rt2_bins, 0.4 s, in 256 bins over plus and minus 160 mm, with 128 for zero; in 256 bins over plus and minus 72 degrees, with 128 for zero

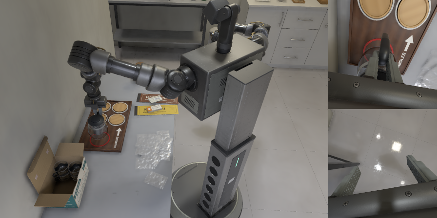R 551 -475 163, 41 -18 -89, -17 -98 12, 96. L 449 477 155, 0 0 -100, -62 -78 0, 16. Base. Camera -621 825 1175, 59 -44 -67, -59 -80 1

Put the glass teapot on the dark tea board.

0 128 128 128 128 128 128 32 129 127 115 128 128 126 254 128 128 128
